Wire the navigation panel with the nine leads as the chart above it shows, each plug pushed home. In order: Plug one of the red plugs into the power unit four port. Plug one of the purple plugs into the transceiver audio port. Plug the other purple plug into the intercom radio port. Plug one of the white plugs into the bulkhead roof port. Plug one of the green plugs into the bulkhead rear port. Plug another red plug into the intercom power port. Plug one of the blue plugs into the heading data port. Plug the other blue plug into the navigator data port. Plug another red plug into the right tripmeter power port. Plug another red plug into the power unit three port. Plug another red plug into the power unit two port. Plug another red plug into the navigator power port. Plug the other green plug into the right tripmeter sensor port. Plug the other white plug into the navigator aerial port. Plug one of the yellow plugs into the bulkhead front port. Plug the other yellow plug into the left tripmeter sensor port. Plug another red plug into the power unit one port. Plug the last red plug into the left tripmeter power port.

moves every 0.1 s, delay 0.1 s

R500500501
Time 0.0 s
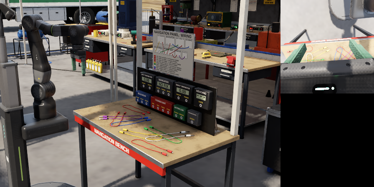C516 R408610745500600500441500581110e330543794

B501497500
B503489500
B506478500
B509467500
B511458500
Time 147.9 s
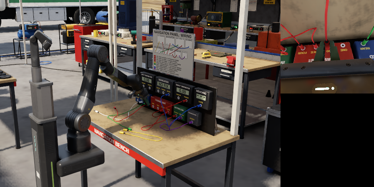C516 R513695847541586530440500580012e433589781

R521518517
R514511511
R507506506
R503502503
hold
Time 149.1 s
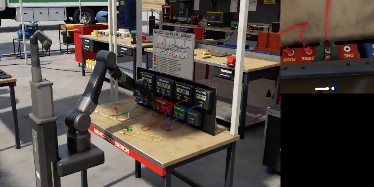C516 R524705856540587530440500580012e444599792

R507499505
R508500506
R510500507
R511500508
R508500506
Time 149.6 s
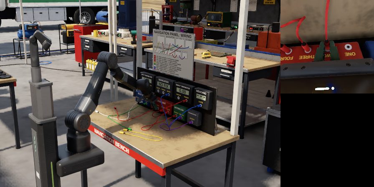C516 R527705858539587529441500580012e446601794

hold
hold
R504499503
R500499500502500498516
hold
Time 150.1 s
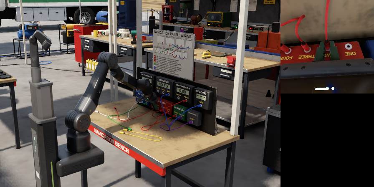C516 R527705858539588529441500580012e446601794

R500499500
hold
hold
hold
R499498498
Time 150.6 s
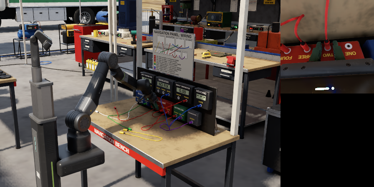C516 R527706858540587530441500580028e446601794

R496495496
R492490494
R483482491500497500500
R473477489500493500500
R461477490500487499500
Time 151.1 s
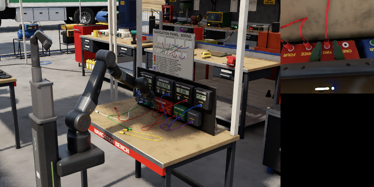C516 R522700856539587531438500579028e442597790

R453481496500482500500
R449489509500479500500
R448497522500478500500
R447503531500478500500
R447504535500478500500
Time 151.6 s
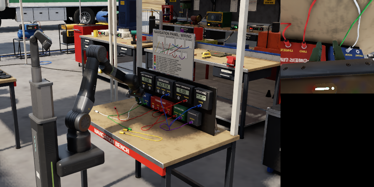C516 R497694860527586543415501552028e429589781

R447505536500477501500
R447505536501477501500
R447505536501477501500
R448505536501477500500
R450507535501478500500
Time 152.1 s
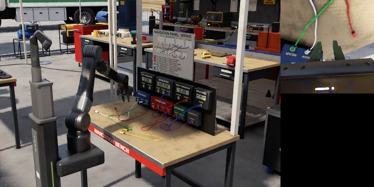C516 R468697879507586551401501513028e423590787

R453508533500479501500
R463513527500481501500
R474517522501483501500
R486516514501488501500
R494512507500493500500
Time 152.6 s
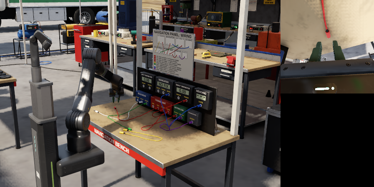C516 R449704895489586550402500479028e420596799

R499506502
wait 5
R500498499
hold
hold
hold
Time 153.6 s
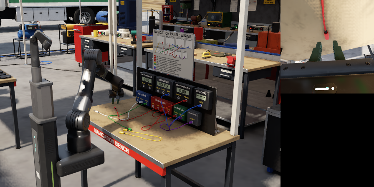C516 R448707896488586550403500475028e421598802

R500505501500499500500
R499512504500498500500
R499518506499497500500
R499520507499497500500
R499517506
R498512505500499500500
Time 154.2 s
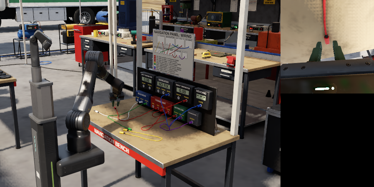C516 R448714899486586548404500471028e423602807

R498508503
R498506502500500500472
R499502501
hold
hold
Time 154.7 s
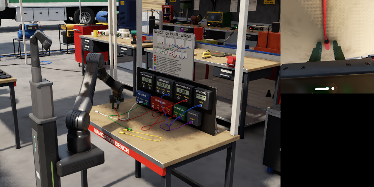C516 R447719901485587548404500471028e423606811

hold
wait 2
R500493497
R501485495
R504473491500501500500
R508464488500504500500
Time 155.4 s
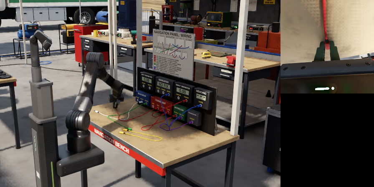C516 R448716900485587548404500471012e423604809

R514456484500509500500
R519452482500514500500
R523450479500517500500
R526452477500518499500
R530458474500519499500
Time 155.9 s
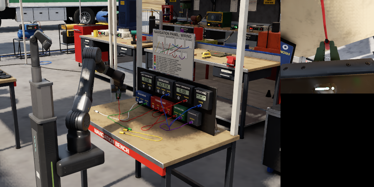C516 R456693892494587550401500490012e420593794

R534466471500520500500
R539476466500519500500
R543485462500519500500
R545490460500520500500
R545492459500520500500
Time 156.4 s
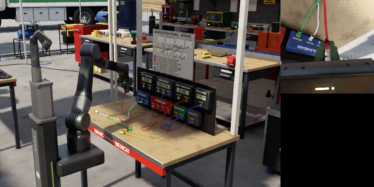C516 R475677876512586549403500525012e420585779

R545491459500519499500
R546491459499519499500
R546491459499519500500
R545492459500520500500
R545492459500520499500
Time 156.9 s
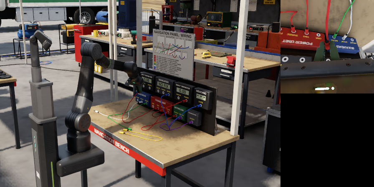C516 R500673854528587541418500558012e423583770

R544493462499518499500
R542496474499514500500
R539499489500511500500
R533503503
R526505512500502499500
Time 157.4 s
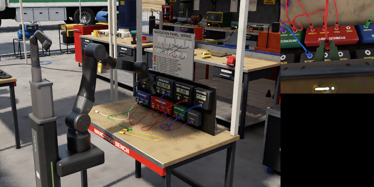C516 R523670838539587531439500579012e431585770

R518504512
R510502507
R504499503
hold
hold
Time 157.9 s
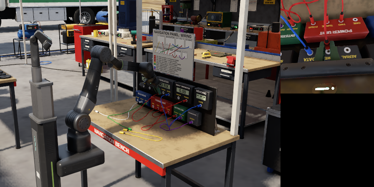C516 R532672843540587530440500580012e437589776

hold
hold
hold
R498499499
hold
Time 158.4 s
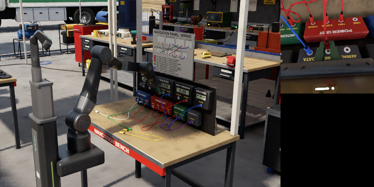C516 R532672843540587530440500580012e437589776

hold
hold
hold
hold
hold
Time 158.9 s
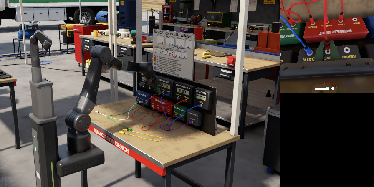C516 R532672843540587530440500580012e437589776

hold
hold
R502500502
R505500504
R507500505
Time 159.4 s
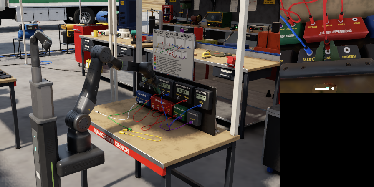C516 R532672843540587530440500580012e438589776

R507498504
R507499505
R508499506
R510500507
R511500508
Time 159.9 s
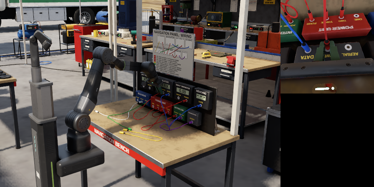C516 R535672846540587529440500580012e441591779

hold
R507500506
hold
hold
R503500503
R500499500502500498516
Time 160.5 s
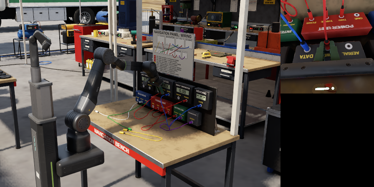C516 R536672847539588529440500580012e442592780

hold
R500499500
hold
hold
hold
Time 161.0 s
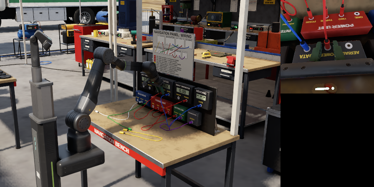C516 R537672847540587530441500580028e441591779

R498498498
R496495497
R492491494
R485485488500503500500
R476483481500508500500
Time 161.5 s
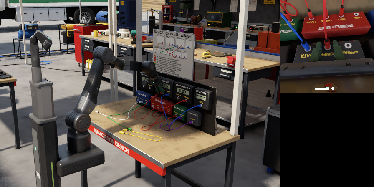C516 R535670846540586530440500580028e440590778

R467489474500515499500
R461497468500522499500
R457508465500526500500
R457517465500527500500
R458524466500528500500
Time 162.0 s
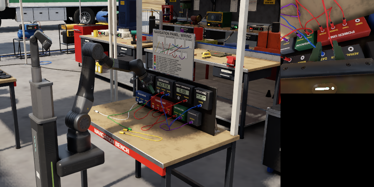C516 R517667831548586516468500595028e424582766

R458528466500528500500
R459531466500528500500
R459532467500528500500
R459532468500529500500
R460532468500528500500
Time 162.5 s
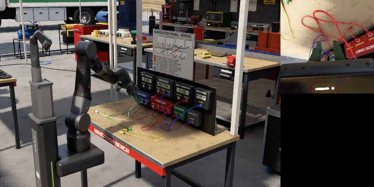C516 R495682813551586490519500598028e416580762

R461532469500527500500
R465532470500526500500
R475531475500524500500
R486529480500520501500
R495522487500514501500
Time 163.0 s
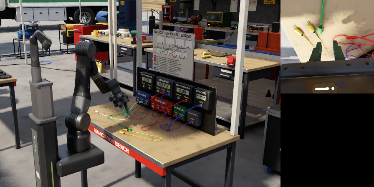C516 R476700798541585468563499578028e416581768

R501514493500509500500
R502506497
R501502498
hold
hold
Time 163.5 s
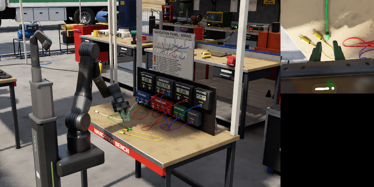C516 R476707794536585462574500568028e420584774

hold
hold
R500500500
hold
hold
R500499500
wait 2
R503506497500502501496
R506513494501503501494
R508518492501503501500
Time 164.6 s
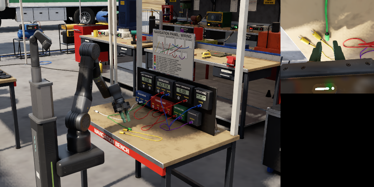C516 R477708793534586461575500566028e420584775

R508520491501503501500
R507518492
R505513494501501500500
R503509496
R502506497500500500478
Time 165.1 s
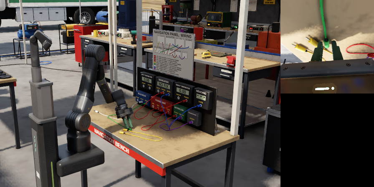C516 R480717790532587461577500564022e427588781

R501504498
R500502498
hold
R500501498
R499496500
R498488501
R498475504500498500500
